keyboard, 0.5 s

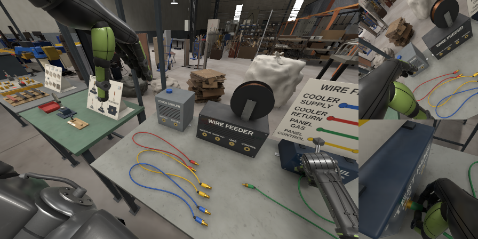R 590 555 303, 4 87 50, 88 20 -43, 3, tips 17 34 105, 18 58 107, 6 45 62, -10 43 56, -22 42 51. L -105 92 243, 0 100 0, -47 0 -88, 96, tips 15 12 123, 21 -106 124, 4 -106 125, -13 -107 122, -28 -104 102. Base. Camera 598, 0 61 80, 100 0 0

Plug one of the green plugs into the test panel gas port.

R> a1 s4 x1 thumb -3 -16 7 index -3 16 10 L> w1 B 0 0 0.1
